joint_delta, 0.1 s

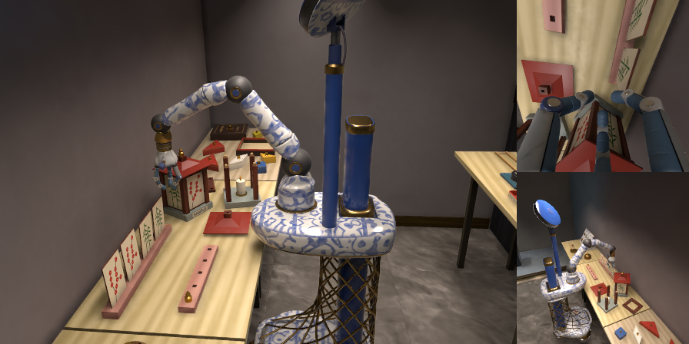R joints -1 30 -3 89 2 61 18, 559 -14 232, -1 0 -100, 94 -35 -1, 30, tips 0 -23 147, 19 11 146, -20 11 147. Torso joints 577. Base. Camera 6 1474 920, 12 -91 -39, -99 -12 -3

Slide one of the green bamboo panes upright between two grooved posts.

R502537523445487510429501t500500500i500500500m500500500 B500500500
